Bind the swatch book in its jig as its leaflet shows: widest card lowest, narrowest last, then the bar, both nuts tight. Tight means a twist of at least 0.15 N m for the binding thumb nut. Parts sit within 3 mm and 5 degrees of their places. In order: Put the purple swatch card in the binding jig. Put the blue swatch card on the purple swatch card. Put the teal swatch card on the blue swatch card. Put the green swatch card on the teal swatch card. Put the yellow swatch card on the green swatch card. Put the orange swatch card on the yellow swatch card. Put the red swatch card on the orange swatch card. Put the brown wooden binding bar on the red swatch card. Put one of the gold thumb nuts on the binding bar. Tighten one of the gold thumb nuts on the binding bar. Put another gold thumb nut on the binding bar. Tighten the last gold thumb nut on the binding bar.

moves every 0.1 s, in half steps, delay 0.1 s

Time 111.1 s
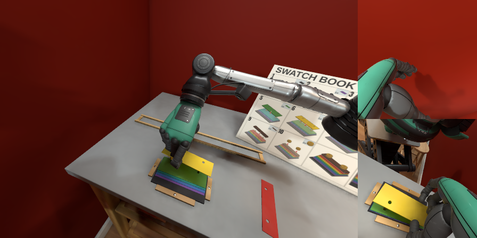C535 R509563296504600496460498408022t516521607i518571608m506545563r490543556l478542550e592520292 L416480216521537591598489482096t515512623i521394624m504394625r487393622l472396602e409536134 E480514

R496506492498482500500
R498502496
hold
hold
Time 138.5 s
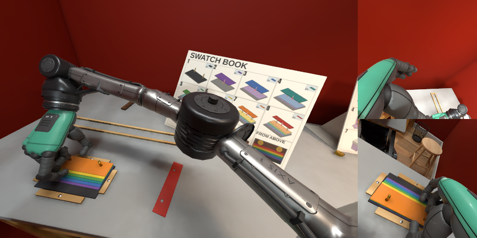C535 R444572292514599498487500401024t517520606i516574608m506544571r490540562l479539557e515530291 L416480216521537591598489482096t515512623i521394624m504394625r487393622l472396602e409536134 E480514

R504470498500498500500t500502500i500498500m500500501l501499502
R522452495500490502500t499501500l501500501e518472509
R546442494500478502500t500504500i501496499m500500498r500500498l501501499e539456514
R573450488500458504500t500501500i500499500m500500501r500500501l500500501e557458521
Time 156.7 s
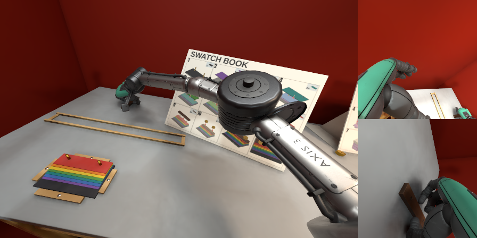C535 R449575380513580559402500521015t517525607i517568608m506543575r490540566l478539560e534522299 L416479215521537591598489482096t515512623i521394624m504394625r487393622l472396602e409535134 E480514

R500508500
Ri501495500
Ri501495500
R502504500t500498499i500498499
R502498500t501501498i501497498m500500498r500500498l501500499
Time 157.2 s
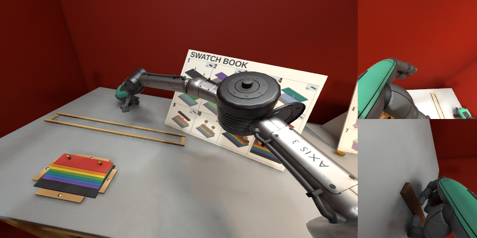C535 R449575380513580559402500521009t517530607i518564608m506543575r490540566l478539560e533523299 L416480215521537591598489482096t515512623i521394624m504394625r487393622l472396602e409535135 E480514

R502488500t501504498i501495498m500500497r500500497l501500497
R502476500i501496499m500500497r500500497
R500470498t500503500i500497500m500500497r500500497l501500497
R500472498t500502499i500498499m500500497r500500497l500500498
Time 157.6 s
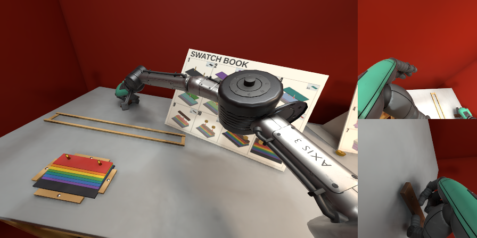C535 R449573380513580559402500521008t518530606i518563607m506543572r490540563l479539557e534521299 L416479215521537591598489482096t515512623i521394624m504394625r487393622l472396602e409535134 E480514

R500482500i500498499m500500497l500501498
Rm500500497r500501498
Rm500501498l500501499
hold
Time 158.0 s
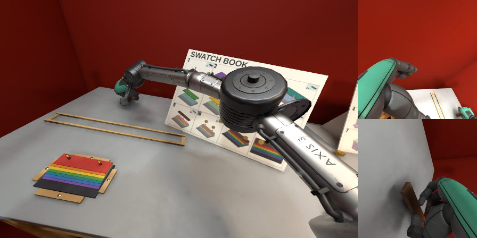C535 R449569380513580559402500521008t518530606i518563608m506543568r490540560l479540555e534520299 L416479215521537591598489482096t515512623i521394624m504394625r487393622l472396602e409535134 E480514

R500496498
R499484488500498500500
R499472472500492500500e522466497
R499460442500476500500e550458501
R499454412500458498500i501496499r500501499e580464502
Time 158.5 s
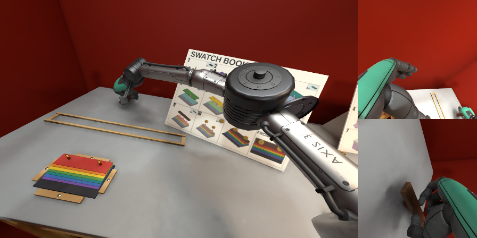C535 R449566377511580559402500519008t518530606i518563608m506544567r490541560l479540554e536517298 L416479215521537591598489482096t515512623i521394624m504394625r487393622l472396602e409535134 E480514

R499460396500444500500m500500499l500500499e588484505
R498468392498436500500t500502499i501495498m500500498r500501498l500501499e580504506
R498478394498434498500t500503499m500500497l500501498e568524506
R497482396500432500500t500504498i501494497r499501498e558534505
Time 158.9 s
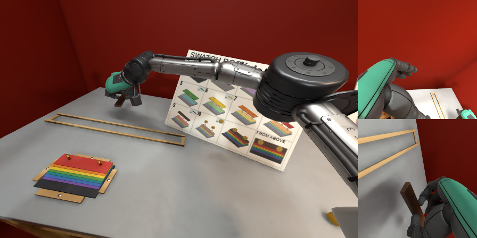C535 R449558357490579560402501482008t518530606i518563608m506544566r490542559l478541553e553513300 L416479215521537591598489482096t515512623i521394624m504394625r487393622l472396602e409535135 E480514

R497488398500432500500t500505498m500501498l500501498e540540506
R497490400498432500500r500501498e524542507
R497496400498432500500e512540507
R497500400498432500500e504536506
